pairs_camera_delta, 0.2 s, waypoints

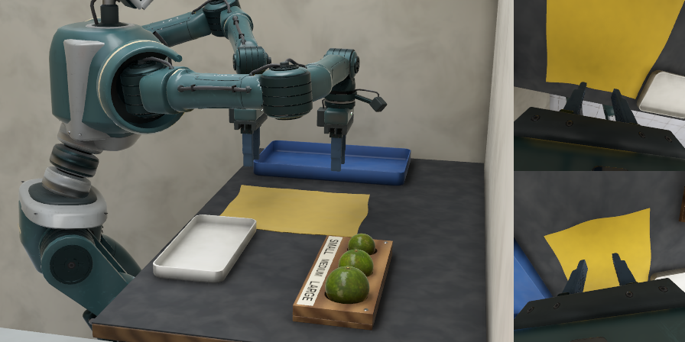R 171 -20 1806, 0 96 29, -23 28 -93, 46. L -11 -29 1847, 1 96 28, -23 28 -93, 46. Base. Camera 606, 0 -96 -28

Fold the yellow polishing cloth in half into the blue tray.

R: position x=+2 y=+36 z=+13 rotation rx=+0.0 ry=+0.0 rz=+0.1 | L: position x=+0 y=+36 z=+13 | base forward=+0 left=+0 turn_left=+0.0
